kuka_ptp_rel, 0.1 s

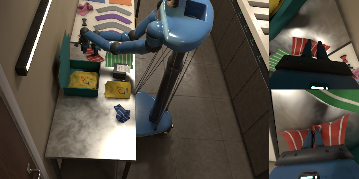R joints -10 25 63 0 -88 -33, 578 -124 14, 1 0 -100, -68 73 -1, 12. L joints -22 45 46 1 -85 -104, 655 -25 112, 9 -6 -99, 80 -59 10, 22. Torso joints 732. Base. Camera 52 1448 1653, 4 -62 -79, -96 -23 13

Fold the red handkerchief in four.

R: PTP_REL {A1 -0.02, A2 -0.14, A3 0.23, A4 -0.03, A5 0.05, A6 0.01}
R: GRIP(9.8)
L: PTP_REL {A1 0.00, A2 -0.03, A3 0.06, A4 0.00, A5 -0.03, A6 0.00}
